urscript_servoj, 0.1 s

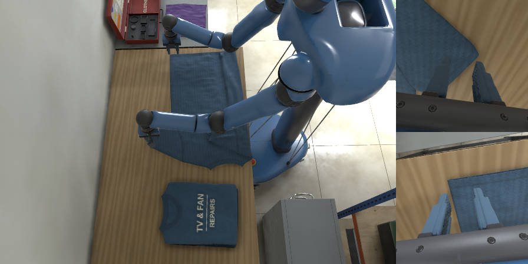R joints 12 23 89 0 -111 -104, 558 -316 60, 2 0 -100, -100 -4 -2, 37. L joints -1 37 68 0 -103 -85, 648 205 69, 2 0 -100, 100 7 2, 36. Torso joints 655. Base. Camera 385 785 1499, 3 -39 -92, -100 1 -3
servoj([0.2107, 0.4017, 1.5486, 0.0064, -1.9340, -1.8181]) # right
rq_move(155) # right
servoj([-0.0185, 0.6380, 1.1835, 0.0015, -1.7990, -1.4798]) # left
rq_move(158) # left
set_torso([0.655])
set_base([0.000, 0.000, 0.0000])

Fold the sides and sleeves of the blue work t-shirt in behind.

servoj([0.2027, 0.4275, 1.4852, -0.0017, -1.9207, -1.8132]) # right
servoj([-0.0175, 0.7043, 1.0346, 0.0025, -1.7470, -1.4815]) # left
